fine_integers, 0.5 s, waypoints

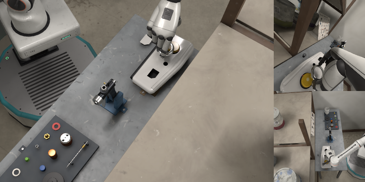R 527 410 107, 5 1 -100, 60 -80 2, 42, tips 20 23 177, 22 111 178, 9 62 97, -14 58 86, -31 58 78. Camera 1078 -128 1198, -36 27 -89, 51 86 5
52664,40979,10666,29751,10013,781,4198,2023,2320,17673,2182,11061,17817,893,6235,9688,-1411,5841,8579,-3089,5752,7753

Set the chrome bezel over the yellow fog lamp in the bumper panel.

52572,44476,9747,29728,10061,753,2780,2122,2692,17617,2142,10725,17771,896,6234,9655,-1426,5846,8576,-2978,5724,7684
